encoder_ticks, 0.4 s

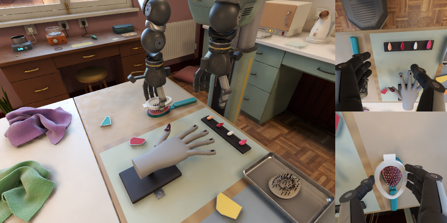R joints 99 -13 -117 74 -66 16 -81, 493 116 858, 1 -3 -100, -17 -98 3, 70, tips 0 -45 145, 23 38 146, 0 43 147, -23 40 147. L joints 117 63 -122 134 -75 4 57, 384 290 932, 1 -2 -100, 19 98 -2, 92, tips 0 55 145, 23 -54 146, 0 -55 147, -23 -54 147. Torso joints 724. Base. Camera 792 620 1252, -45 -65 -61, -81 59 -3
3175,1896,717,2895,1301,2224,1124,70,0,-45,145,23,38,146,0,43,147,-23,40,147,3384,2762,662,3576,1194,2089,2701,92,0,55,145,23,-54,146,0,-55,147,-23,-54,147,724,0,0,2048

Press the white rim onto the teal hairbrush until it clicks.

3170,1896,714,2894,1306,2218,1125,54,0,-20,141,23,25,145,0,25,145,-23,26,145,3383,2760,662,3574,1193,2090,2702,93,0,56,145,23,-54,146,0,-55,147,-23,-54,147,724,0,0,2048
